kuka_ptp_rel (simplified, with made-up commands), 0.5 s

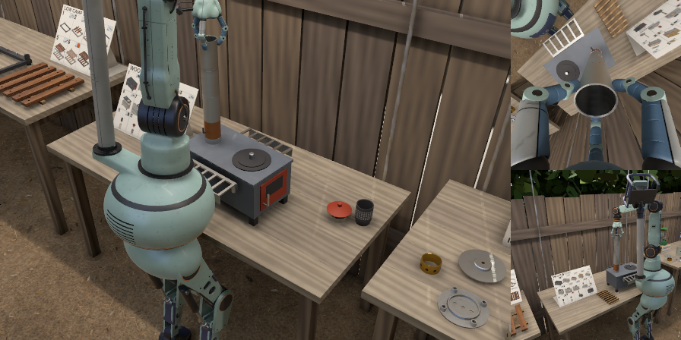R joints -22 -8 107 -2 77 -2, 325 126 1238, -1 0 -100, 91 41 -1, 53, tips 0 -35 146, 30 18 146, -30 17 146. Torso joints 310. Base. Camera -899 -1005 1902, 65 49 -58, 61 -79 0

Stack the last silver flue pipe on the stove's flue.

PTP_REL {A1 0.05, A2 0.12, A3 0.75, A4 0.00, A5 -0.86, A6 -0.02}
GRIP(61.0)
SET_thumb({thumb_x 0.0, thumb_y -28.1, thumb_z 8.7})
SET_index({index_x 32.2, index_y 18.7, index_z 13.7})
SET_middle({middle_x -31.8, middle_y 19.2, middle_z 14.1})
